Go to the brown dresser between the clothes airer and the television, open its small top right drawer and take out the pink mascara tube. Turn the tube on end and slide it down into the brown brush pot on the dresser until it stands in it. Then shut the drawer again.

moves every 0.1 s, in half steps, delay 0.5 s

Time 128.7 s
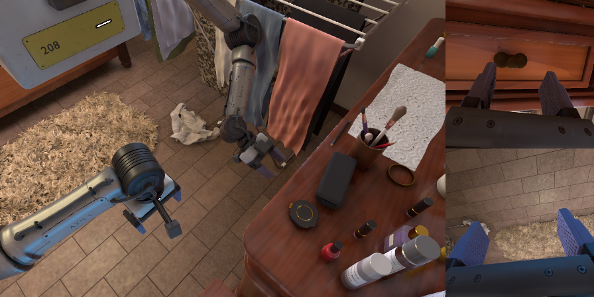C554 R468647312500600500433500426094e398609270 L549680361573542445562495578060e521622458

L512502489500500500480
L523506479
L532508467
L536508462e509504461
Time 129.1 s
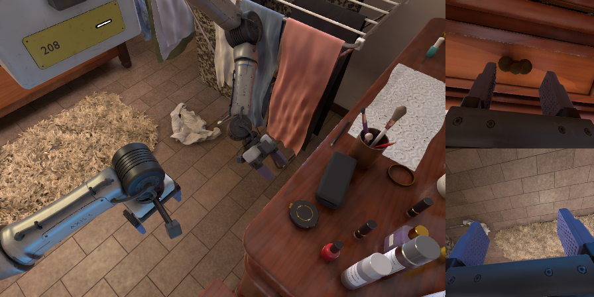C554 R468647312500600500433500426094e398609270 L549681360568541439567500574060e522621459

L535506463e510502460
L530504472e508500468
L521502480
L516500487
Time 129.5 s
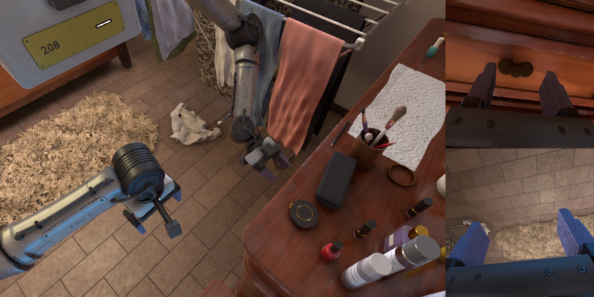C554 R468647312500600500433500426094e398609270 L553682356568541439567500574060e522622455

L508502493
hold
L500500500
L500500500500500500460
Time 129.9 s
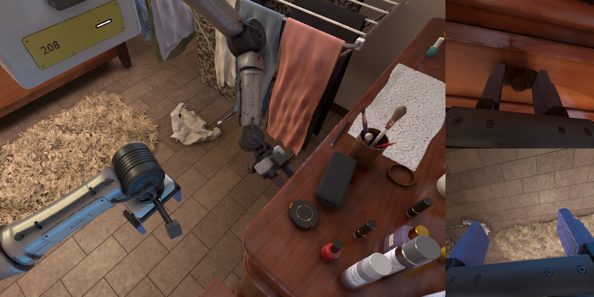C554 R468647311500600500433500426094e398609270 L559683350568541439567500574040e523622448

hold
hold
hold
hold
hold
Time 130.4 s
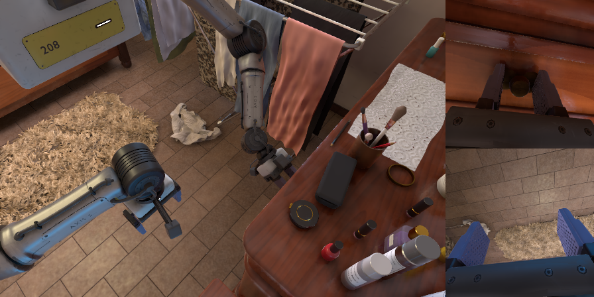C554 R468647312500600500433500426094e398609270 L560683349568541439567500574040e524622447

hold
L498500501
L495500503
L494500506
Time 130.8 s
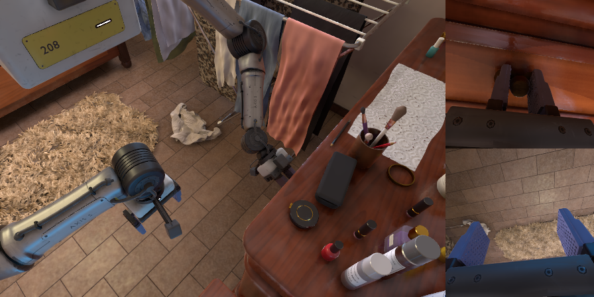C554 R468647312500600500433500426094e398609270 L560683349568541439567500574026e524622447

L490500507
L486500512
L481500515
R497502504 L475500521
L470500525
L466500530
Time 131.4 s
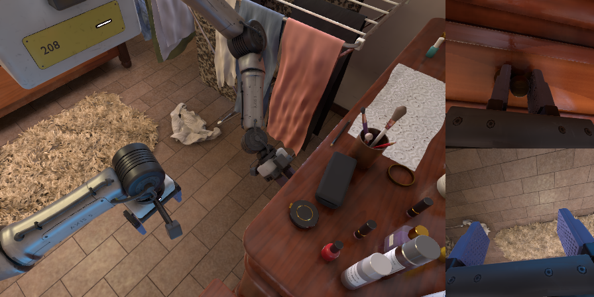C554 R468647311500600500433500426094e398609270 L560683349568541439567500574026e523623448

L463500532
L458500536e496496530
L455500538
L452500542
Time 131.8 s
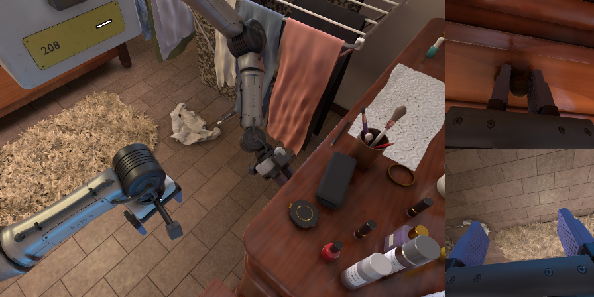C554 R468647311500600500433500426094e398609270 L558683351568541439567500574026e523623450

L450500545
L444500548
L442500552e488494541
L436500555e489492542
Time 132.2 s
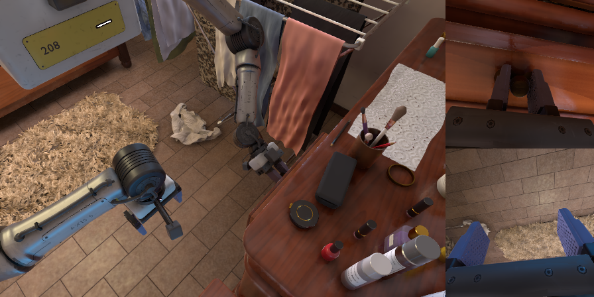C554 R468647311500600500433500426094e398609270 L553683356568541439567500574026e522622455

L434500559e485492544
L434500559e483492544
L438500554e484492538
L443500549e485492535
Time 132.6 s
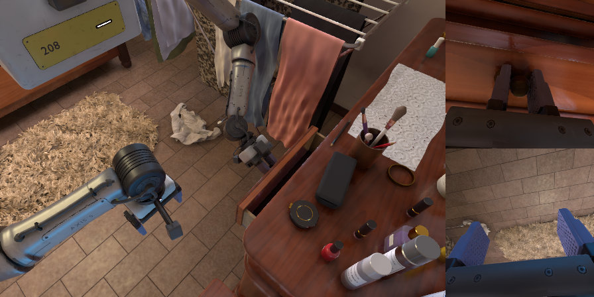C554 R468647311500600500433500426094e398609270 L543683365568540439567500575026e519622462

L446500547e486492533
L450500545
L452500542
L455500538
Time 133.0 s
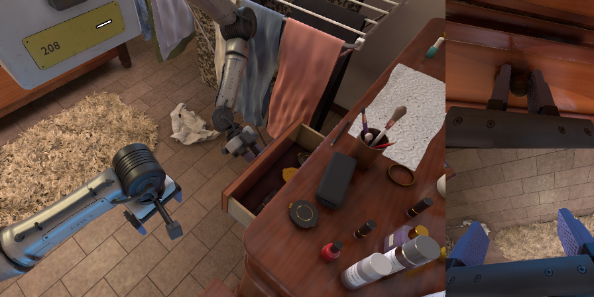C554 R468647311500600500433500426094e398609270 L533683373568540439567500575026e516621469

L458500536
L463500532
L468500529
L470500525
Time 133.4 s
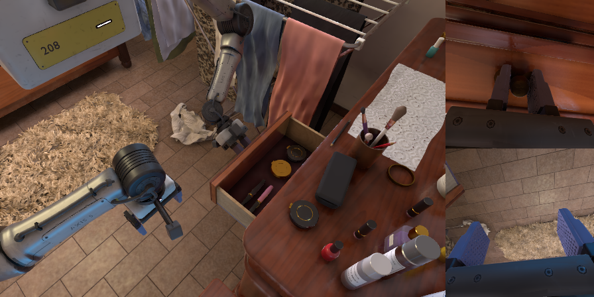C554 R468647311500600500433500426094e398609270 L526683380568540439567500575026e514620474

L474500523
L476500520
hold
L484500513
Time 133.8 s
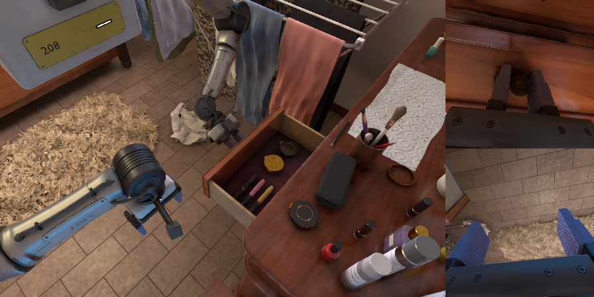C554 R468647311500600500433500426094e398609270 L521683385568540439567500575026e512619477

hold
hold
hold
L486500512501500502512
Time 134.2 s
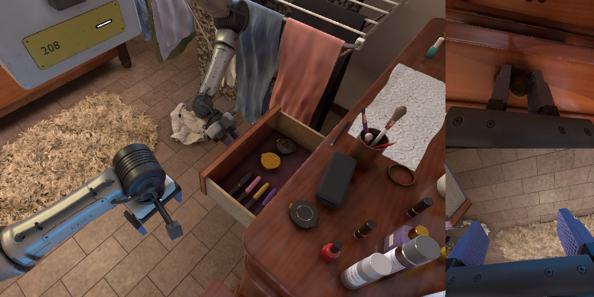C554 R468647311500600500433500426094e398609270 L519683386568540439567500575026e511619479

hold
hold
hold
hold
hold
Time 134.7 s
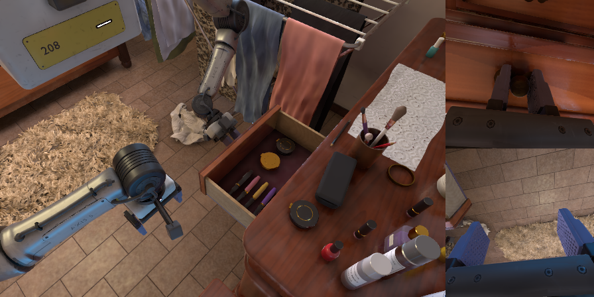C554 R468647311500600500433500426094e398609270 L519683386568540439567500575026e511619479

L500490500498500505505
L493476504499498519500
L493458504498494530500e526464515
L493446499498490542500e534456516
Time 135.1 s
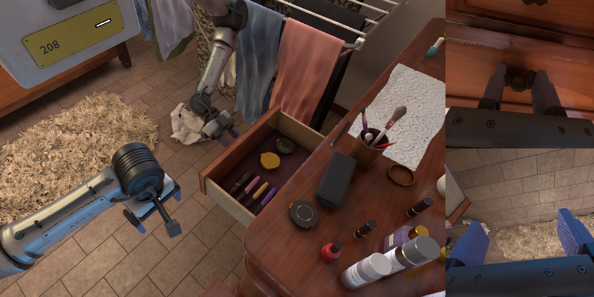C554 R468647312500600500433500426094e398609270 L517683388568541439567500575038e511619479

L494442489497486549500e533460510
L492446481496480552500e530472500
L493452474495476550500
L494454472497474549500
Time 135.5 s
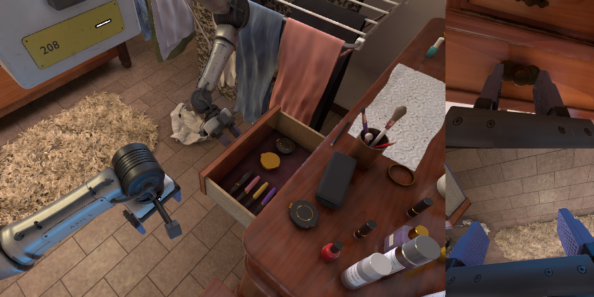C554 R468647312500600500433500426094e398609270 L516679388564548440565508576043e513615481

L495456469498472551500
L494460464497470549500
L495470457500468546500
L496482446502464542500
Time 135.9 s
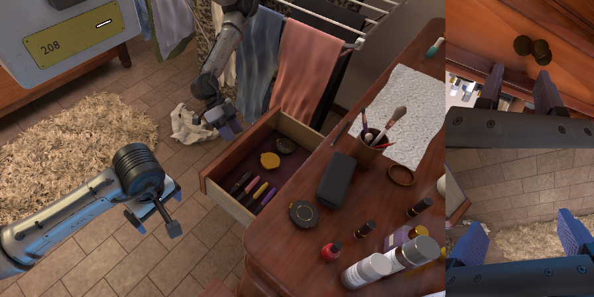C554 R468647312500600500433500426094e398609270 L515666384549570447543533584043e520609482

L501492434505460538500e507544421
L503500426505456534500e501550409
L504504423506454533500e492552402
L501506422508454532500e486552398
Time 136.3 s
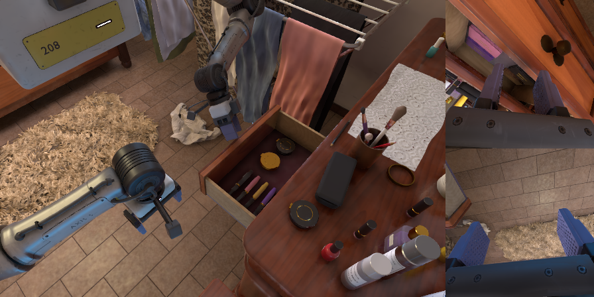C554 R468647312500600500433500426094e398609270 L514659378535582455515543589043e523610475

L501508422508454532500e484544399
L502514424510454531500
L504526432513458532500
L509542441518462533500
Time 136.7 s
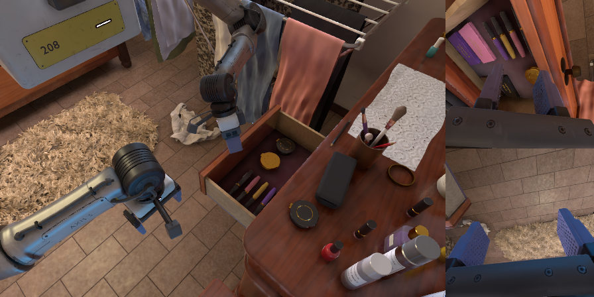C554 R468647311500600500433500426094e398609270 L514658363524591467476539589043e523620458

L509548454519468531500
L508546464516476525500
L505534479511486517500
L502516492
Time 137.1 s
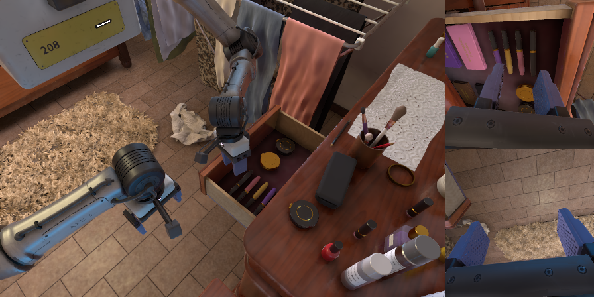C554 R468647311500600500433500426094e398609270 L514662348511597480441522578043e519628437

hold
L501500502500500500500
hold
hold
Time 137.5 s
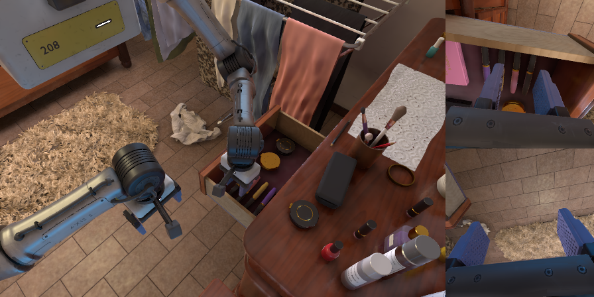C554 R468647311500600500433500426094e398609270 L516671340495600493426501567043e515631424

L502524499499500498494
L503548501499498498500
L501560502
L503556501e492506498
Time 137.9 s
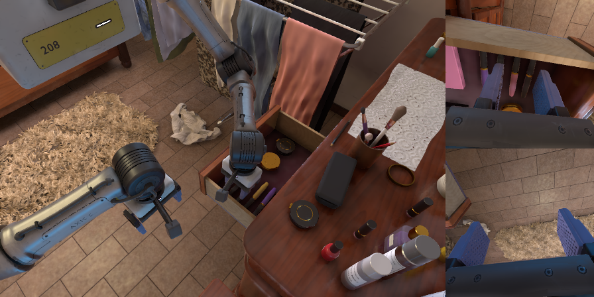C554 R468647312500600500433500426094e398609270 L516671339494600494426500567043e515631424

L502550499500500500494
L502542499500500500494
L498534501500500500494
L498528501500500500494
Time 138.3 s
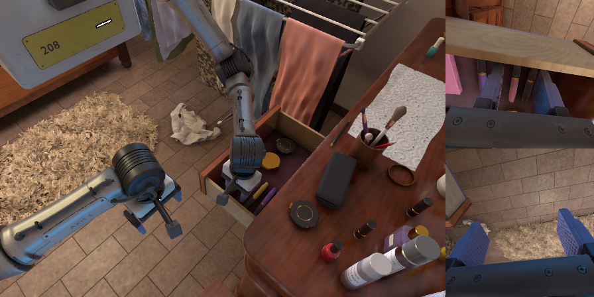C554 R468647312500600500433500426094e398609270 L516679340494600493425500566039e513632424

L500522500500500500495
L502518499
L502512499
L500508500
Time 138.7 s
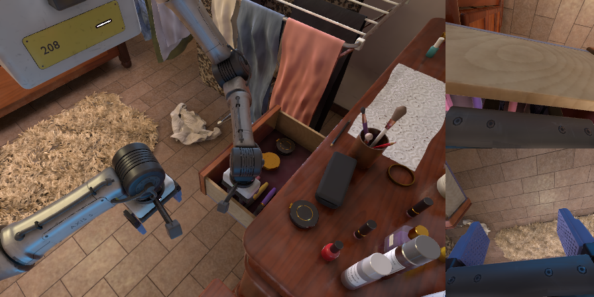C554 R468647311500600500433500426094e398609270 L517688339494600494425500566027e511634423

hold
hold
L500500500500500500494
hold
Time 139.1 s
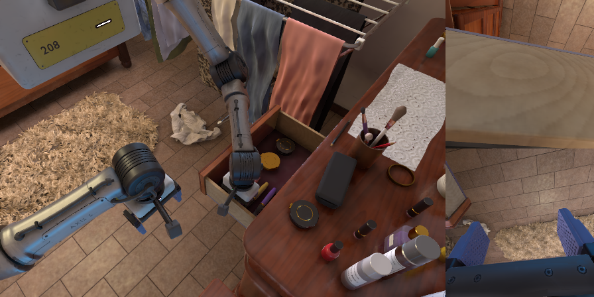C554 R468647311500600500433500426094e398609270 L517692339494600494425500566022e510634423

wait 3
L500500500500500500494
hold
L500500500500500500496
hold
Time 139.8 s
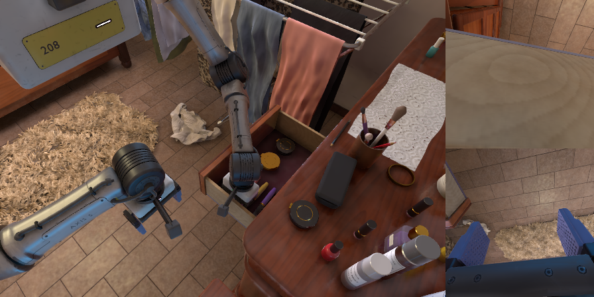C554 R468647312500600500433500426094e398609270 L517693340494600494425500566016e510634423

L500500500500500500496
hold
hold
L501482502
L504460503498500501500
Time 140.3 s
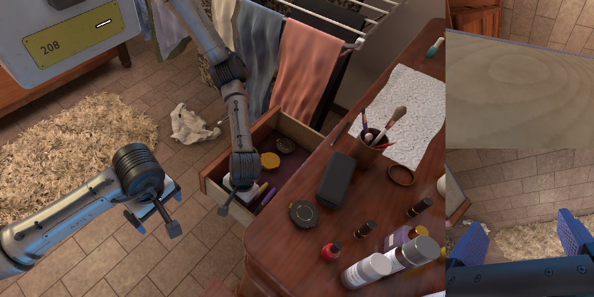C554 R468647311500600500433500426094e398609270 L517693340494600494425500566012e510634423

L508434507493498504500
L515414510490496507500e531482531
L520396516486494512500
L527386520483494514500
L536386524477492517500
L545394528474490519500
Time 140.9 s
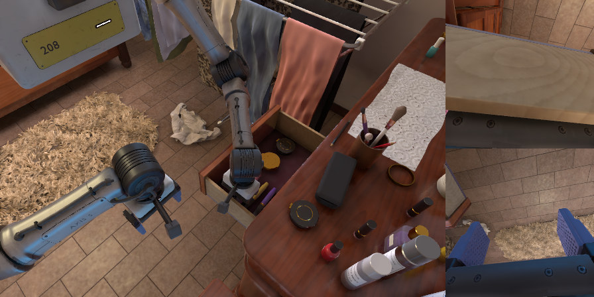C554 R468647311500600500433500426094e398609270 L517685340493599491425501566012e511633425

L562404535469488519500
L575412541465486519500
L581416545462486518500
L582418547462484518500e513472566
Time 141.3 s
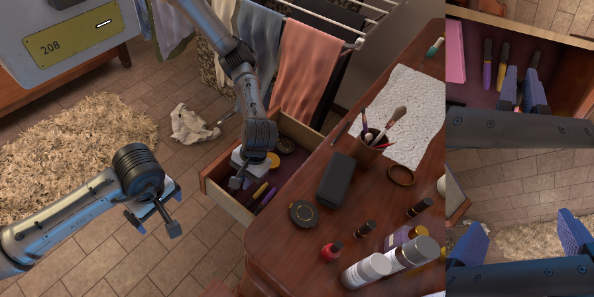C554 R468647311500600500433500426094e398609270 L522663344485596479422501562012e518629434

L584418546462484518500
L586418545462484518500
L586416545462484518500
L584416546462486518500
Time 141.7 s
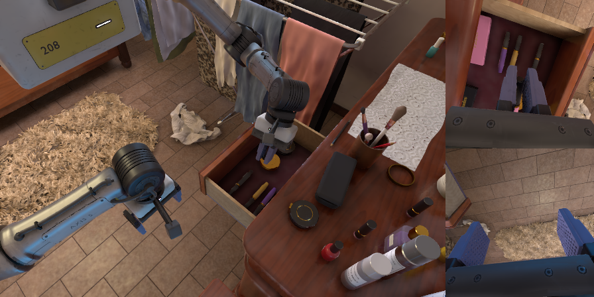C554 R468647312500600500433500426094e398609270 L539641353475584451415505553012e522624448

L584416546462486518500
L585416547464484517500
L584416546464484517500
L580422543464486517500
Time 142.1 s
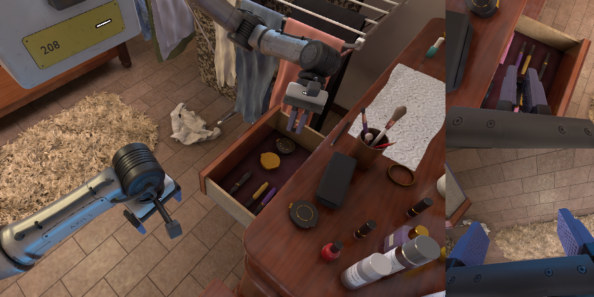C554 R468647312500600500433500426094e398609270 L554626361472566431410506542012e523620458

L567434536469488514500
L551450527478490510500
L526472515488494504500
L509492504
